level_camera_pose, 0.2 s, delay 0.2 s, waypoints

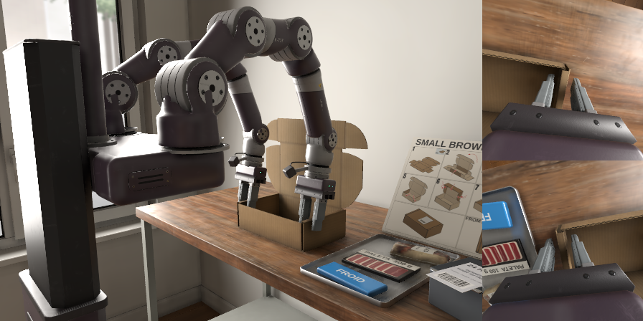R 170 342 1020, -15 98 -11, -62 -1 78, 34. L 7 343 1230, -16 98 -12, -62 0 79, 34. Base. Camera 411, 0 16 99, 100 3 0
R542585505485598489438499578034 L502586557484598488438500579034 B500500500

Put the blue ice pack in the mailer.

R545573496497600498419499559060 L502570558516598509438503579038
